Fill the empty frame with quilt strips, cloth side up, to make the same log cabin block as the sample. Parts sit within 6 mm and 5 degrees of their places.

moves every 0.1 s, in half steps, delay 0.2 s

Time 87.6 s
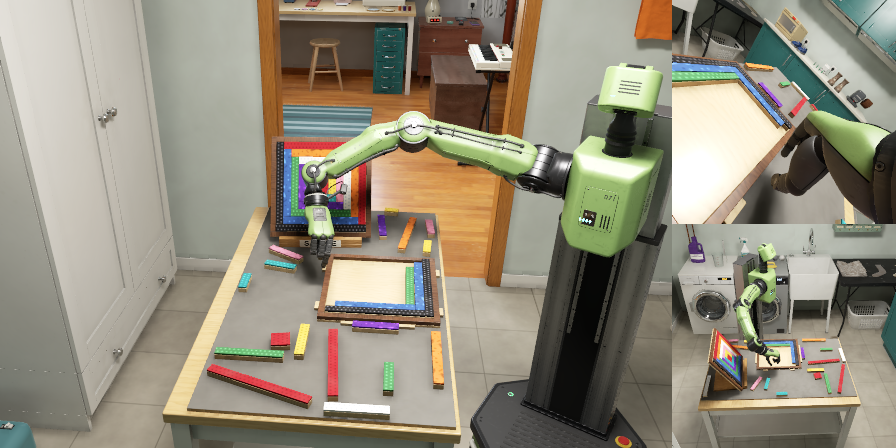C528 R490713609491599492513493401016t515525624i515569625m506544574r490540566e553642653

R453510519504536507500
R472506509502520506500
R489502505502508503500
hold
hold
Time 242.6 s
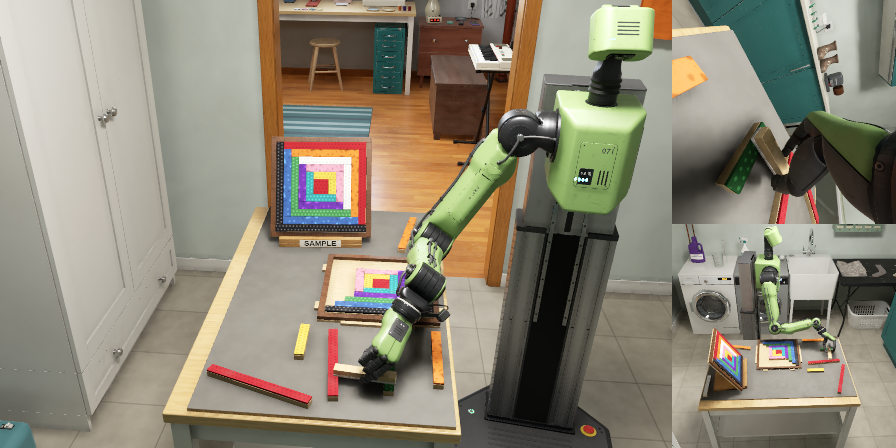C528 R517721509442581512480500402018t515524624i515571625m507544574r490540566e561694598

Rt500503500i500497500
Rt500503500i500497500
Rt500503500i500497500
Rt500503500i500497500
Rt500503500i500496500
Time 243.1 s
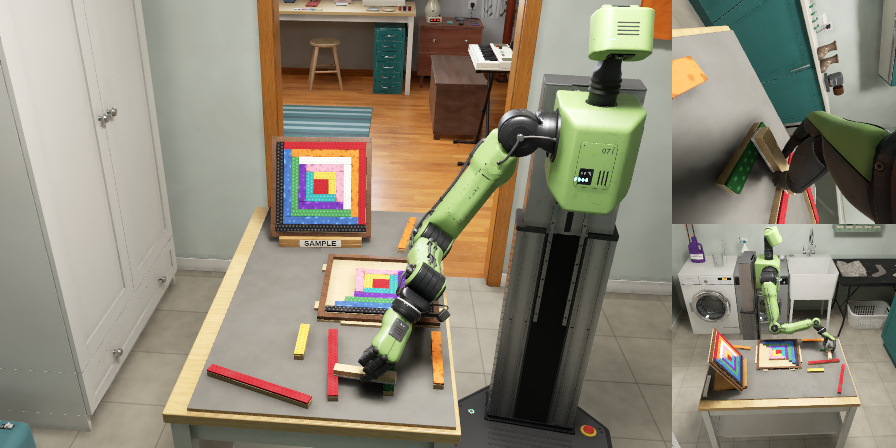C528 R517721509442581512480500402010t515530624i515566625m507544574r490540566e561694598

Rt500501500i500498500
Rt501507498i501492498m500500498r500500498
Rt502514495i503486495m500500497r500500497
Rt502516495i503484494m500500497
R501494502t502516495i503483494m500500497r500500497
R501482502498500501500t501516495m500500497r500500497
R506472520489498505500i502484495m500500497
R514470551476494507500m500500497r500500497
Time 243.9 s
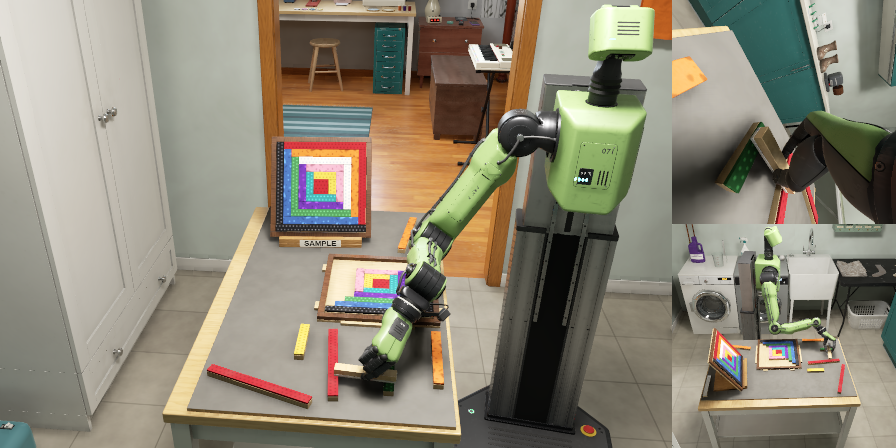C528 R517720509442580512480500402006t515532624i516563625m507544570r490540562e561694598

R524478576476488507500
R530494586485478503500m500500497r500501497
R527510571496476501500
R520518549504480499500m500500497r500501498
R513516527504488499500
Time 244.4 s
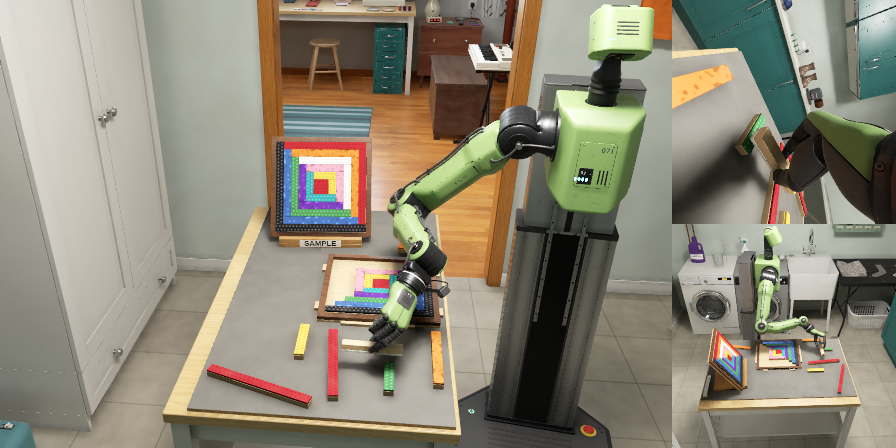C528 R522715525438578492492484402006t515532624i516563625m507544566r490541558e550682623

R506508513m500501498r500501499
R502502506502500499500
hold
Rr499501499
hold
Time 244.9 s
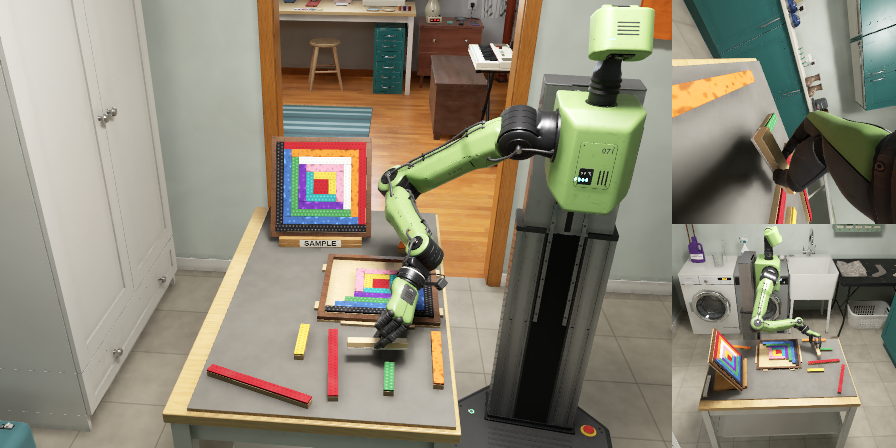C528 R525717530439579489499486401007t515532624i516563625m507545563r490542557e544672632

R501502502
R509512511503500498500
R517524518505498497500
R512528514505498497500
R503526505
R502522499502500499500
R502516499
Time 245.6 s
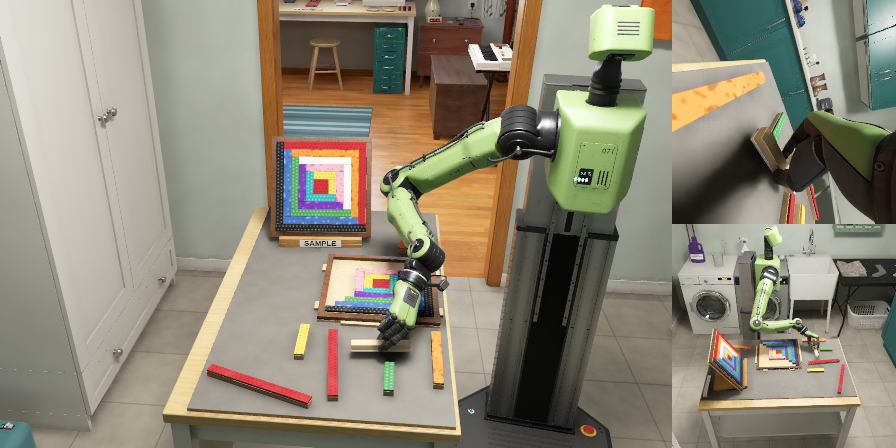C528 R527721533441580491500489401007t515532624i516563625m507545563r489543556e546673633

hold
hold
hold
R500500500501500502500t501508498i501492498
Rt499500500i500499500
